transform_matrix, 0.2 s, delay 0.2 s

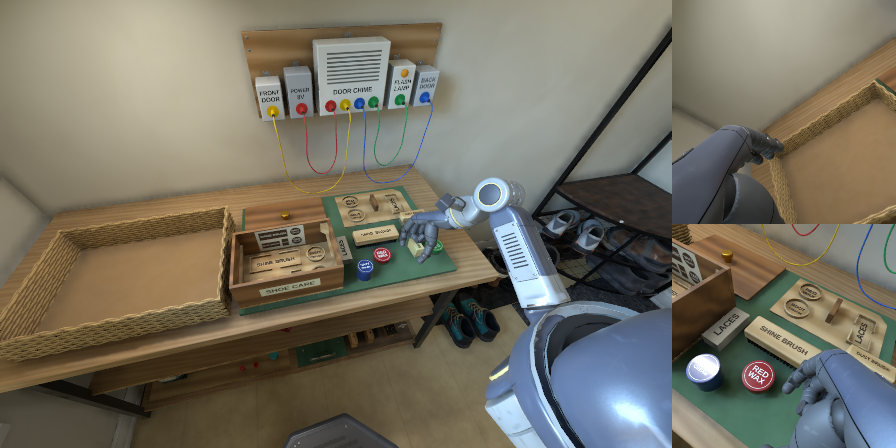R 444 -328 86, -24 38 -90, 97 13 -20, 37, tips 15 11 124, 15 83 125, 6 43 75, -10 40 67, -22 39 59. L 470 387 375, 0 0 -100, -100 0 0, 96, tips 15 12 123, 21 -106 124, 4 -106 125, -13 -107 122, -28 -104 102. Base. Head -17 46. Camera 110 -23 607, 66 -20 -72, -29 -96 0
right matrix: -0.040 0.970 -0.238 0.444 0.918 0.130 0.375 -0.328 0.395 -0.204 -0.896 0.086; gripper: 0.037; thumb: 0.015 0.011 0.124; index: 0.015 0.083 0.125; middle: 0.006 0.043 0.075; ring: -0.010 0.040 0.067; little: -0.022 0.039 0.059
left matrix: -0.001 -1.000 -0.002 0.470 -1.000 0.001 -0.001 0.387 0.001 0.002 -1.000 0.375; gripper: 0.096; thumb: 0.015 0.012 0.123; index: 0.021 -0.106 0.124; middle: 0.004 -0.106 0.125; ring: -0.013 -0.107 0.122; little: -0.028 -0.104 0.102
base: 0.000 0.000 0.000
head: -0.295 0.803

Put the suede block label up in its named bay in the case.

right matrix: -0.026 0.974 -0.225 0.458 0.969 0.080 0.236 -0.344 0.248 -0.212 -0.945 0.090; gripper: 0.038; middle: 0.006 0.043 0.074; little: -0.021 0.039 0.059
